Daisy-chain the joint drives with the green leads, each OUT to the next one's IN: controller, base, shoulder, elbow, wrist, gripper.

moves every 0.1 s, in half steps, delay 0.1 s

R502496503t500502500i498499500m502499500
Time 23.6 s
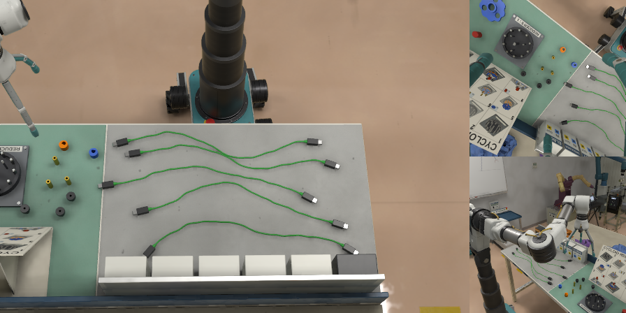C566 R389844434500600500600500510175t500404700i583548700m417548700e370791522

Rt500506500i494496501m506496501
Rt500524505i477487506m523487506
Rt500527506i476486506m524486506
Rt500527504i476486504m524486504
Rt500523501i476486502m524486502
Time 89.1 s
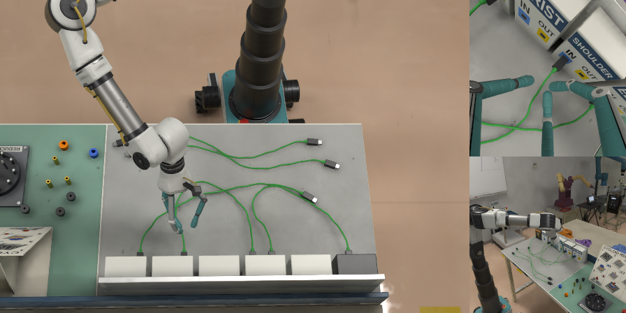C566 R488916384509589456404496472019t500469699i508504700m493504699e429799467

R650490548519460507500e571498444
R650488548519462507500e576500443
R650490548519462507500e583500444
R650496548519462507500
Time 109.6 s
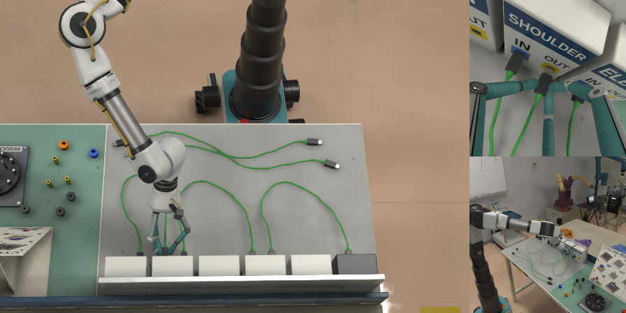C566 R471928370492581442400495507007t500479697i505502699m498503699e432813467

R503496479499500506500
R504496476500500507500e526498477
R505494478499500510500t500526490i463479477m535478477
R504496481500500512500t500530488i459477473m540476473
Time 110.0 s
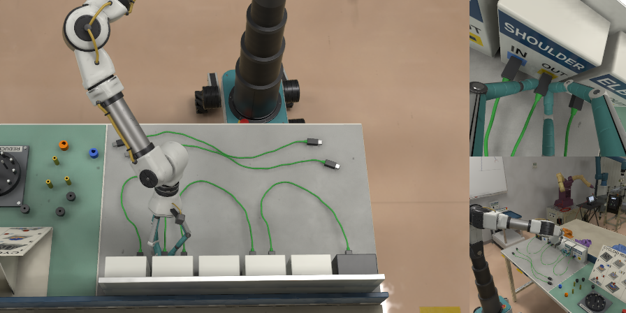C566 R471928368490581442400493507007t500479697i505502699m498503699e434813465

R503494486499500510500t500534487i455474469m544473469
R500496493498500501500t500535486i454473467m546472467
R498496501497500492500
R499496503498500489500
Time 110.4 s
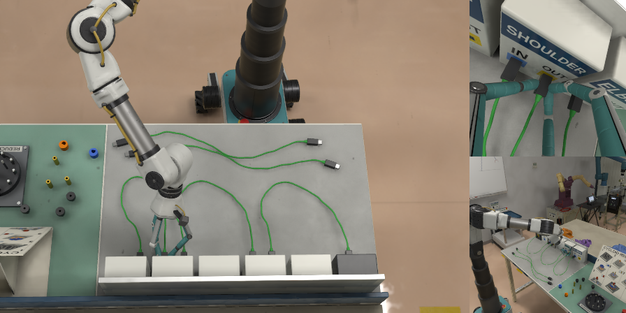C566 R471928367487581443401489506006t500480697i504503699m498503699e437813463

R499496503
hold
hold
hold
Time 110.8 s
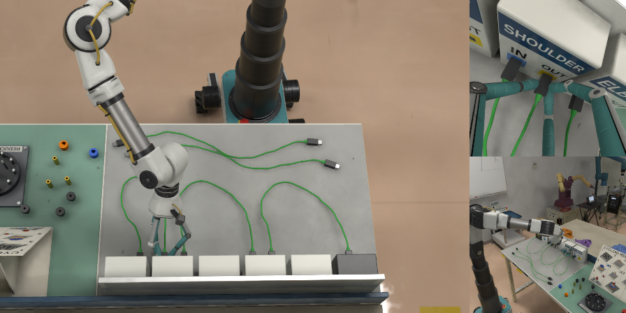C566 R471928367491581442400493506006t500479697i504503699m498503699e435813464

Rt500492501i503502501m494502501
Rt500488500
Rt500485500
Rt500492500
Rt500503501i501500500
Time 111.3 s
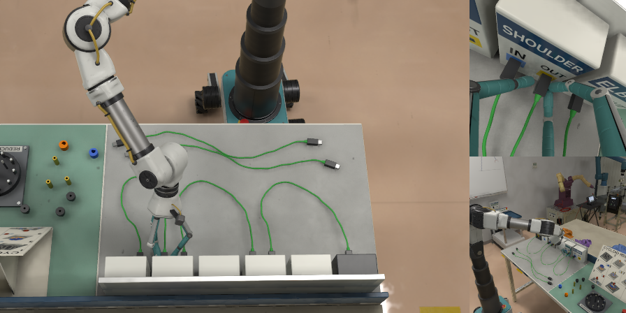C566 R471928367491581442400493506019t500468697i507505700m493505700e435813464

Rt500508501
Rt500507500m499499500
Rm500499500
hold
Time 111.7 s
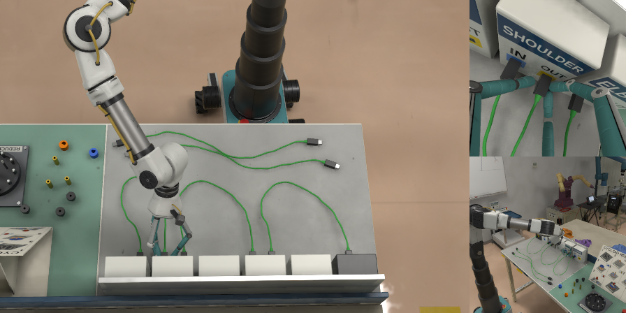C566 R471928367491581442400493506018t500472698i507505700m493505700e435813464

hold
R502478511m499498500
R504458521501496497500m499498499
R516438542501486490500
R535434563502476487500
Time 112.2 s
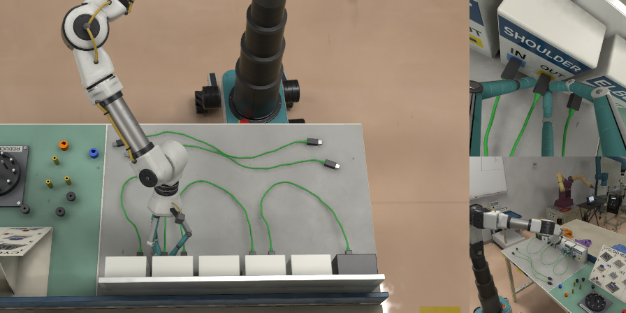C566 R471925368491581442400493506017t500473697i507505700m492504700e433811465

R569448577502466487500m501500500
R601468579502460492500t500498502
R623484576501458497500t500497502m500501501e497492502
R634490575500458500500t500497502
